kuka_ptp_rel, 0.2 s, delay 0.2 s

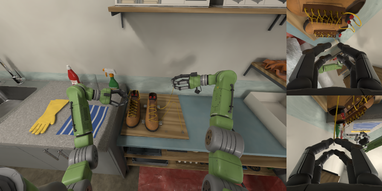R joints 18 28 58 30 106 -117 -121, 687 -150 337, 37 84 -40, -93 36 -10, 0, tips 18 -8 146, 18 8 146, -18 4 148, -18 -7 148. L joints 20 15 35 78 116 -133 -135, 595 156 264, 34 -82 -45, 83 4 56, 14, tips 18 15 147, 18 -15 146, -18 -15 146, -18 15 146. Torso joints 676. Base. Camera 117 14 730, 74 4 -67, 6 -100 1

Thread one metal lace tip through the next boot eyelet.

R: PTP_REL {A1 -2.40, A2 -3.98, A3 0.66, A4 4.87, A5 -6.49, A6 0.70, A7 -4.40}
R: GRIP(0.0)
L: GRIP(14.5)
